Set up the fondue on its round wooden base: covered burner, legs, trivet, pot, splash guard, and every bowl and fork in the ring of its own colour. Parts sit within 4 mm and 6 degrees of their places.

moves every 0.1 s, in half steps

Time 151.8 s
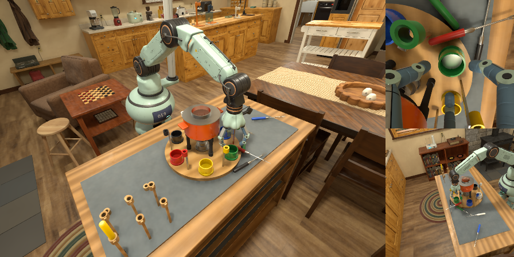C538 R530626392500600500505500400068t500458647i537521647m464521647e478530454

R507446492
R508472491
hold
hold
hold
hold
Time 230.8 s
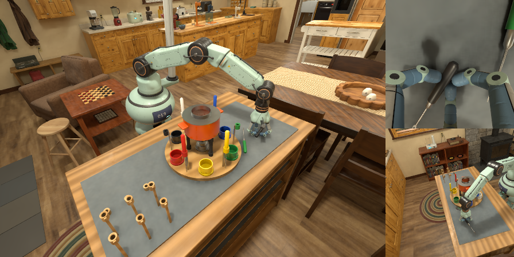C538 R573654432500600501423499563013t500478633i511506632m494505633e504555469

Rt500512494i489493492m510493490
R498488499502502501500t500512494i489493492m511492490
R496464500503508499500m509491491
R488448500507516500500
R477446503512524500500i491492492
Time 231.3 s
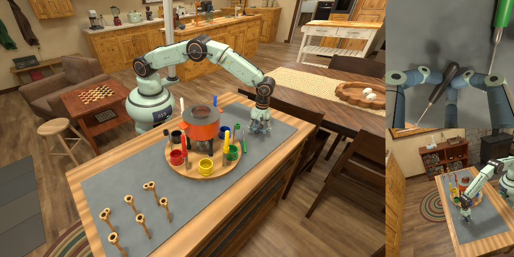C538 R572648432500600504427497568009t500480633i507506631m495506632e503550468

R473448502514532499500
R470448503517534499500
R470448503517534499500
R471448501516534500500
R470448503516534500500
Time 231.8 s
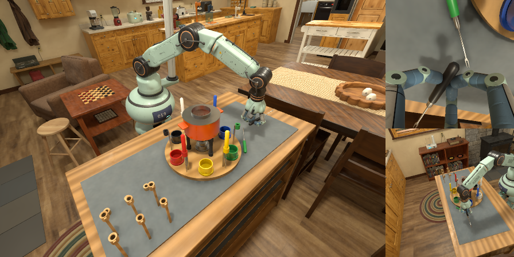C538 R564634433505598517451487586009t500480633i507506631m495506632e495538466

R468450502517534499500
R468450502517534499500
R467448501518534501500
R467448501518534501500
R467450501517534499500
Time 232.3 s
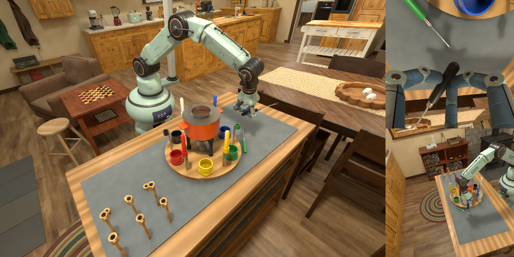C538 R556620434513595530480473594009t500480633i507506631m495506632e485526465

R467450501517534499500i492491491m508490491
R465448500518532501500
R465446500518534501500
R465448500519534500500
R464448497517532499500
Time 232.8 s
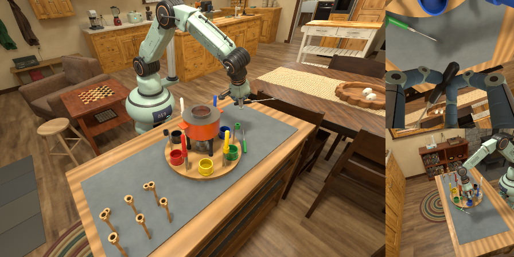C538 R547605435525589538510458590009t500480633i507506631m495506632e474515466

R463448496517532499500
R460448497519534500500
R458450496519534500500m507489491
R457450493517532499500
R457450493518532497500
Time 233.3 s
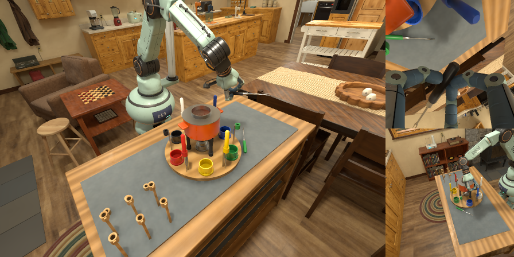C538 R536591434539582542536444575009t500480633i507506631m495506632e462506469

R456452495520534498500
R456454495520534498500
R456456495518532497500
R456458495518532497500
R459462494517530499500
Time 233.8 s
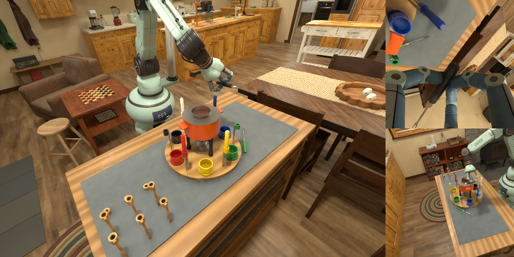C538 R525578433555573541554432550009t500480633i507506631m495506632e451498475

R466470494515524498500
R474478496511518497500
R480484498508514498500
R488490497507510500500
hold
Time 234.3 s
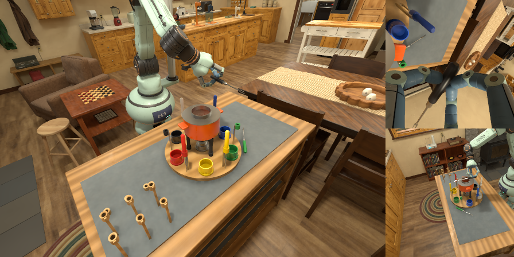C538 R519572432563568538559426533009t500480633i507506631m495506632e446495479

Ri493490492m507489492
R500500500
hold
R496498500500502500500
R491494499503506499500
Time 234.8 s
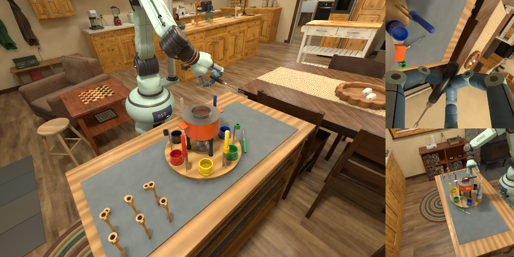C538 R518572431563568538560426532009t500480633i507506631m495506632e445495479

R485488498508512498500
R479482497511518497500
R471480494514522497500
R465478493519526495500
R460478493522530494500
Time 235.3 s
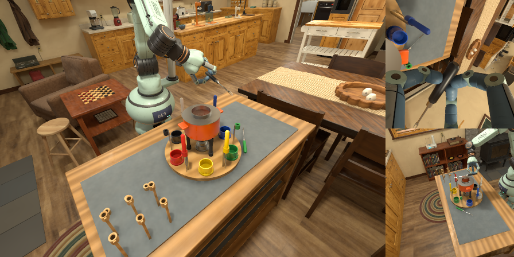C538 R512568430572561534561422512009t500480633i507506631m495506632e441493483

R463480492522530494500
R463484492522530494500
R464486490523530493500
R465488488524528491500
R468492488526528492500
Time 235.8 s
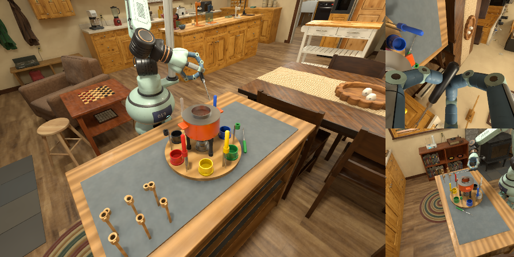C538 R502563427584550524554419478009t500480633i507506631m495506632e437491488

R468496488526528492500
R469496486526526492500
R470498484524526491500m506489492
R471500485524526491500
R470502484525524489500
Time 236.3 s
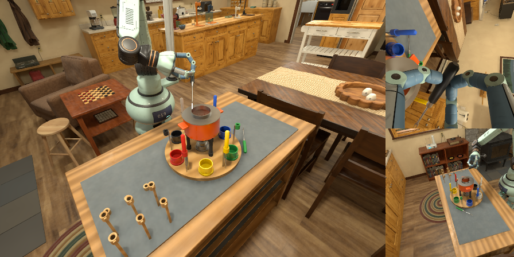C538 R494561423592538512538424447009t500480633i507506631m495506632e435490488

R471504483528524489500
R469506482528524489500
R469506482526524488500
R467506481526524488500
R467508481526524488500
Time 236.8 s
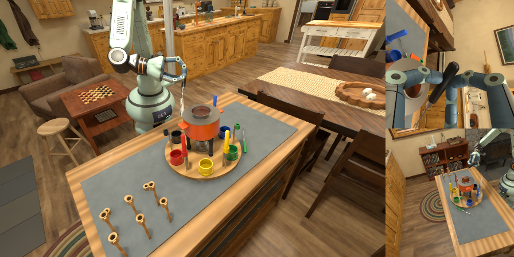C538 R486562418597526498515437424009t500480633i507506631m495506632e433491485

R467510481527524486500
R468510479525524485500
R466512480525524485500
R464514478525522485500i493490492m505488493
R463514480525522485500
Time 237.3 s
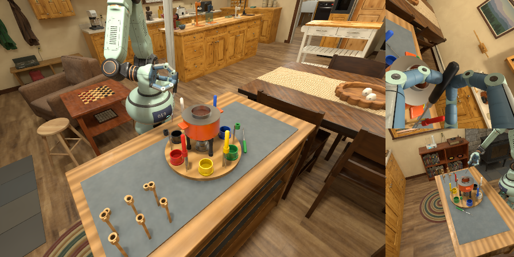C538 R476565412597514482490458410009t500480633i507506631m495506632e430493480

R463516480525524482500
R463518480525524482500
R461520479525522482500
R460522481525522482500
R461524484523522481500
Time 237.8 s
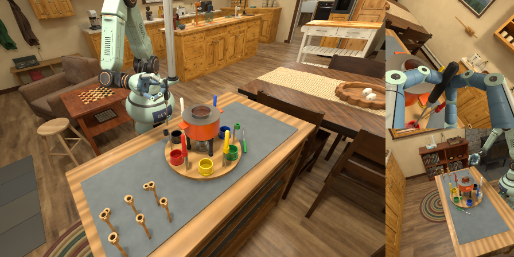C538 R465570406593504464465483408009t500480633i507506631m495505632e426495473

R466524487519518483500
R474524489514514488500
R485520491510510492500
hold
R500502500
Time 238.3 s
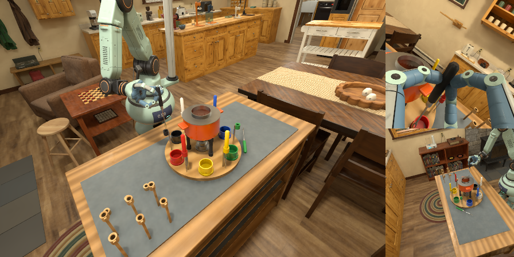C538 R459575403589499454454498411009t500480633i507506631m495505632e422498467

hold
Ri494490492
R498500503
R494502506
R493506508
R493510508
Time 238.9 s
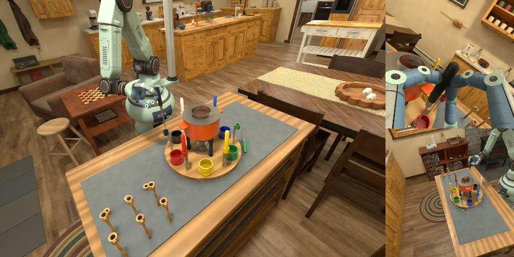C538 R458575404589500454454498411009t500480633i507506631m495505632e422498467

R495512504
R499514502
R501516498
R501516498
R500512500
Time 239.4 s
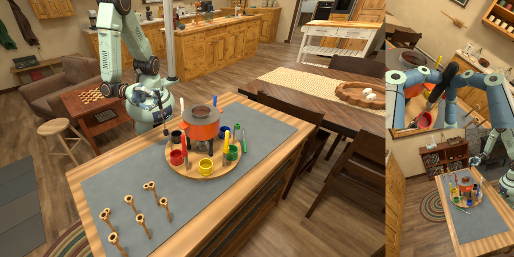C538 R458579404589499454454498411009t500480633i507505631m495505632e420501464

R500506500
hold
Ri495489492
hold
R502510497502500501500
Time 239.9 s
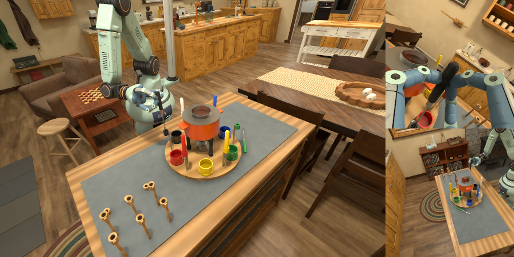C538 R458580404589500454454498411009t500479633i507505631m495505632e420501463

R505526491507500504500
R506548490508500502500
R504566493
R499574497502500501500
R498572499
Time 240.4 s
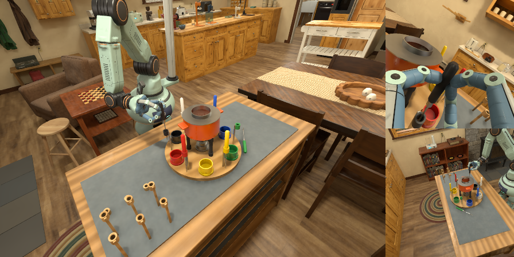C538 R459594402589503454454501411009t500479633i507505631m495505632e418509452

R500562500
R502544501
R502534501
R500530500
R500522500
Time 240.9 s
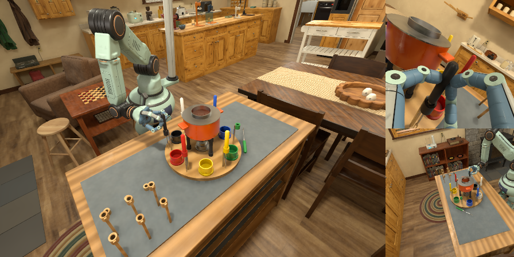C538 R459606402589503454454501411009t500479633i507505631m495505632e416520442

hold
hold
R500500500t500508496i496492494m504492495
Rt500503499i498497498m501497498
Rt500499500i501501500m499501500
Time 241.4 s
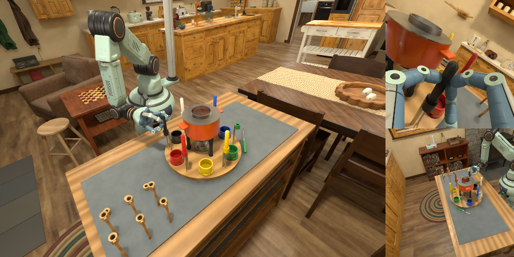C538 R459607402589503454454501411009t500479633i508505632m495505632e415520442

R493500503t500497500i503502500m497502500
R472500516t500495500i505503500m495502500
R451500531499496502500t500489499i513507500m482509499
R447500550494488506500t500494500i512506501m484508500
R455498564492480509500t500501500m488505500
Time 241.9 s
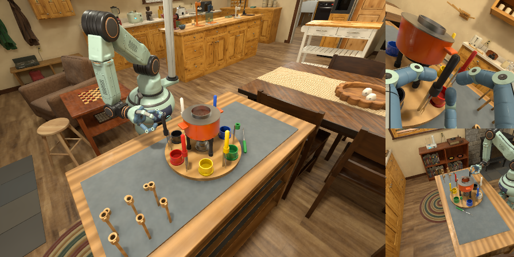C538 R450608409590504457457499410033t500469633i518511632m482512632e408520444

R473490565488472512500
R490482559483468513500
R504478549479468515500
R512476538479468515500
R519474527480470514500
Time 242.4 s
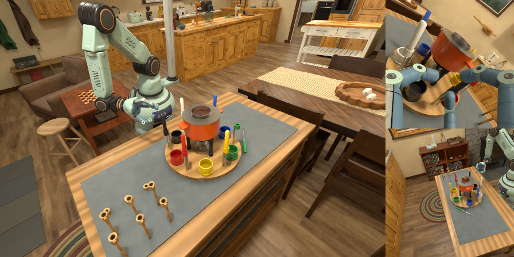C538 R448603424597512480483480403036t500474633i522513633m477513632e406512451

R524474522478470513500
R529472517478470513500
R531472514478470513500
R535472512478470510500
R536472510476472509500
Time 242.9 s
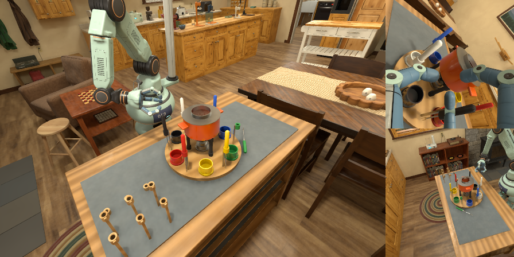C538 R456596430597522504513460409036t500474633i522513633m477513632e416504459

R539472509476472509500
R542472508476472509500
R543474507477472507500
R543474507477470507500
R545474506475470506500
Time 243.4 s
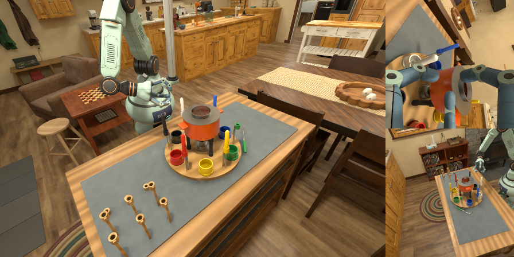C538 R467589433591534524539444427036t500474633i522513633m477513632e426499467

R545476506476470505500
R545478506477472503500
R546480504477472503500
R549482504477470503500
R549486504477470503500
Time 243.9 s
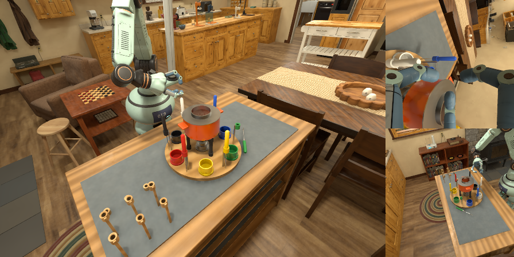C538 R480584435581544539559433455036t500474633i522513633m477513632e434496472

R543488502480474502500
R534492502486478501500
R528496500488484500500
R519498500491490499500
R509498501496494500500
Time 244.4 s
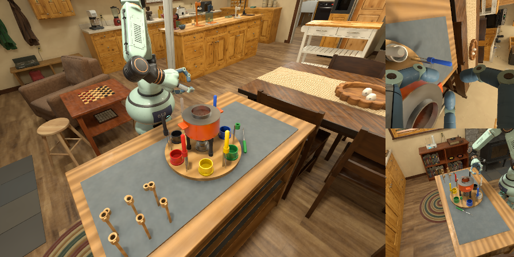C538 R489582435572551547566429476036t500474633i522513633m477513632e438496473

R503498499
hold
R500500500
R502500501
R509500501497496501500
R516500500493490500500
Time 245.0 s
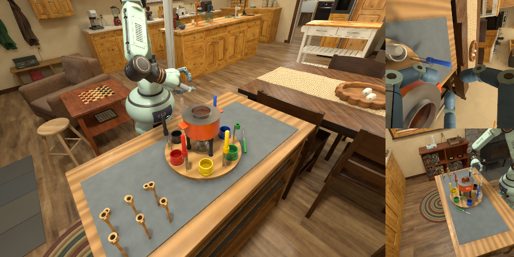C538 R490582435571552548567429478036t500474633i522513633m477513632e438496473

R525500501489484498500
R534500502487480499500
R546500502484474500500
R555504502481470500500
R561508504481468500500
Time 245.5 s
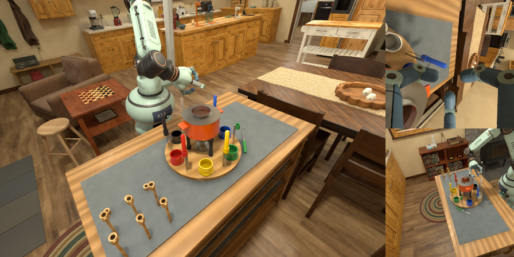C538 R500582436560559554569428503036t500474633i522513633m477513632e443498472

R562510505480468498500
R561512506480468498500
R562514509480468498500
R561518511480468498500
R563520512481468496500
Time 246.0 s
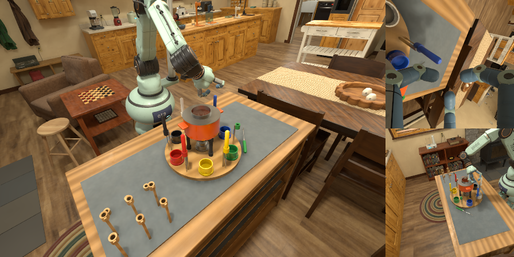C538 R516586438543569559562430537036t500474633i522513633m477513632e453503468

R562522514481468496500
R562524516481468496500
R561528518480468498500
R557532518480468498500
R555536517479468497500
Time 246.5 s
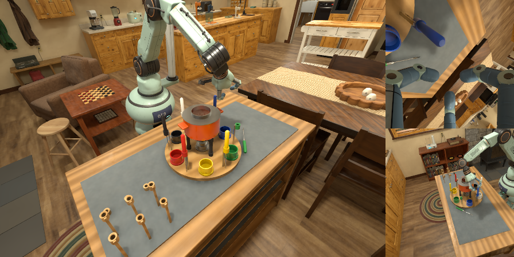C538 R532594442526578557544438565036t500474633i522513633m477513632e465509467

R554540516479468497500
R551546512479468497500
R548552510478470498500
R543554507478470498500
R539556505476470497500
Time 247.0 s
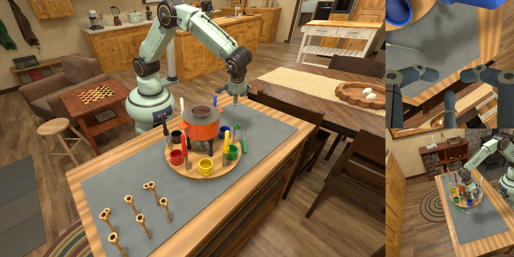C538 R545607445512588546520453586036t500474633i522513633m477513632e478517468

R537562501475472499500
R533564496475472499500
R528566491475472499500
R526568488473472498500
R521570485473472498500
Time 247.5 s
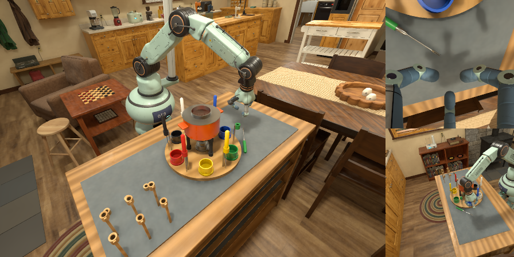C538 R553625442503597526495474596036t500474633i522513633m477513632e488525469

R517570482475472499500
R514568480475472499500
R511564478478474498500
R507558481480476498500
R505552484483480497500
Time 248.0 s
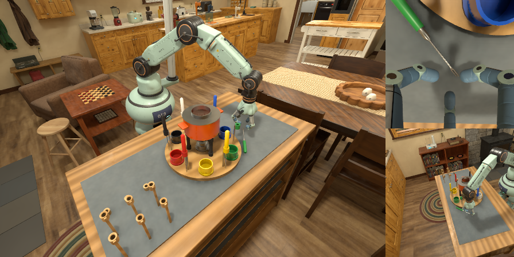C538 R557643436499600506470494595036t500474633i522513633m477513632e495534470

R502532492
hold
hold
R500498500
R500502500t500506499i496498500m504498500
R500516500499500502500
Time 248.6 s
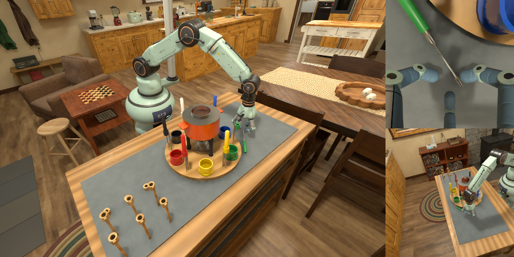C538 R557648435500600502466499594035t500475633i521512633m478513632e496535470

R500530500t500505500i496498500m504498500
R500536500t500499500i499499500m501499500
R500532500t500502498i495497497m504497497
R500518500t500500499i498499499m502499499
Rt500504498i493496496m506496497
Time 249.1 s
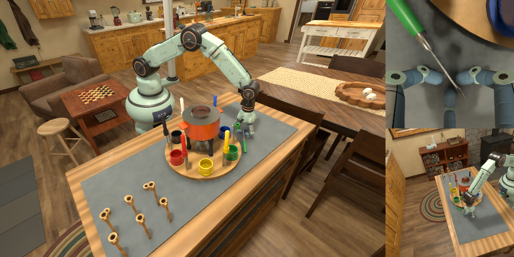C538 R557655435499600501466499594023t500480631i516509631m483510631e498540469

Rt500500501i499500501m500500501
R500500500t500503499i496497498m504498498
Rt500503502i499499503m502499503
Ri498499502m502499502
Rt500503501i498499502m502499502
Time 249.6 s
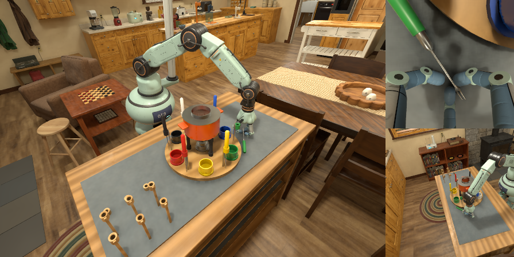C538 R557655435499600501466499594015t500484632i512507632m486508632e498540469

Rt500504500i496498500m504498500
Rt500505500i496498500m504498500
Ri498499500m504498500
Rt500504500i501500500m504498500
Rt500505500m504498500
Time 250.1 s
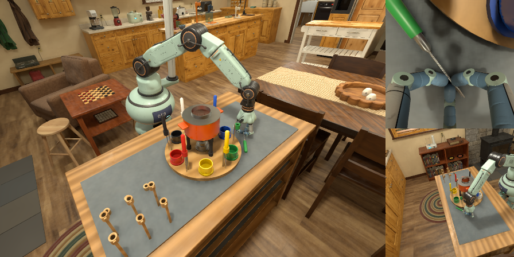C538 R557655435499600501466499594006t500489633i510506633m491505633e498540469

Rt500505500m504498500
Rt500505500m504497500
Rt500501499i497499498m502499498
Rt500502497i494497496m504497496
R502500501
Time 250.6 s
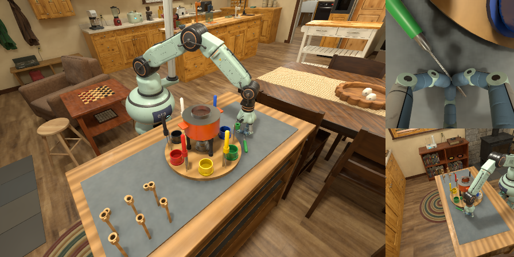C538 R557655435499600501466499594002t500492633i510506632m494504633e498540469

R505496508t500504497i494497497m505496496
R511492513498502499500i494497497
R520492517498508499500t500505497i493496496m506496495
R528494519500512500500t500506497m507496495
R536498517502518501500i492496495
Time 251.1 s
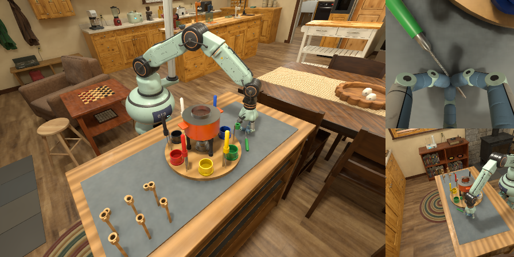C538 R561654439500600500471499596001t500492632i509505632m494504633e499540471

R545500515500526500500t500506496m508495494
R547500514500532500500i491495494m509494493
R547498512501534498500t500507495
R543500509501534498500
R542500508500534500500i491495493
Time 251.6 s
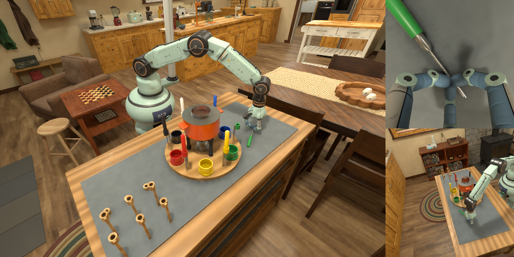C538 R573653442500600501499499600001t500493633i509505633m494504633e505549474

R540500507500534500500
R540500507500532500500
R537504508500526500500
R534506506499518497500
R526506506499510497500
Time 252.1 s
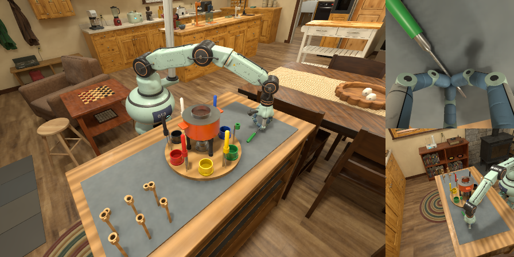C538 R584654444500600501525499597001t500493633i509505633m494504633e509560476

R520504505500506500500
R510504503
hold
hold
Rt500506496
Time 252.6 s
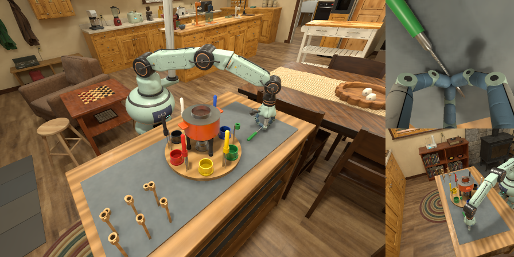C538 R586654444500600501527499596000t500493632i509505632m494503633e511564476

R502498501t500500498i496498496m502499496
Rt500489501i506504499m491505499
R500494500t500482501i513508500m483510500
R498468496500498500500t500481503i515509502m484510501
R497442493500492500500t500488501i510506501
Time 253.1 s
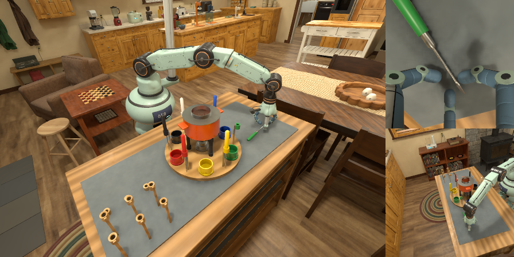C538 R586650444500600501526499597033t500475634i521512632m480512632e510562476

R488432488500480500500t500495500
R476438481500470500500t500499499m498501500
R468452476500464500500
R462472475500462500500
R460490474500462500500
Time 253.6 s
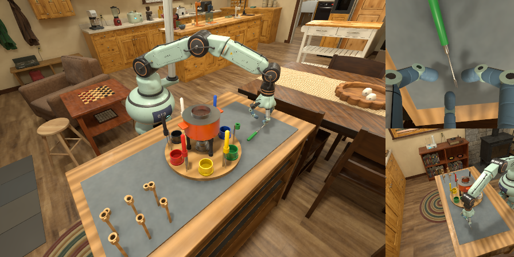C538 R579637439501600501496499600038t500473633i523514632m477514633e505548474

R455502473499464502500
R454510472499464502500
R458510473502464501500
R465508472502464501500
R471506471500462500500
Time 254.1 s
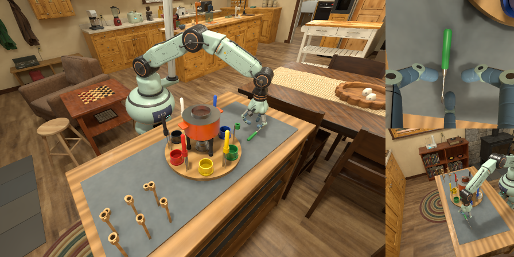C538 R568639431500600501463499593038t500473633i523514632m477514633e499541470

R477506472500462500500
R480508474500464500500
R484518476500466500500
R483526481500468500500
R487532487500474500500
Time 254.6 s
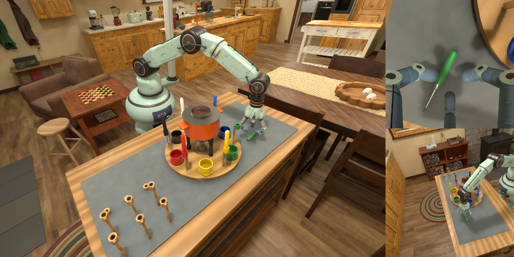C538 R563644425500600502435499576038t500473633i523514632m477514633e497542466

R491530492500482500500
R496520495498490499500
R498506499
hold
hold
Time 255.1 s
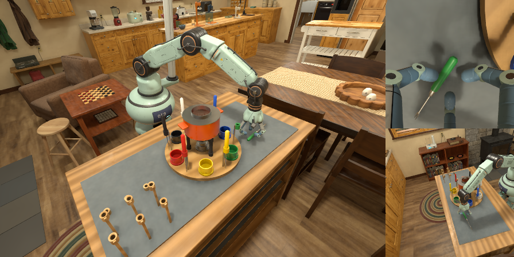C538 R562647425500600501430499572038t500473633i523514632m477514633e498543465

R500516500
R502530501499500502500
R502536501
R502530501
R499518502
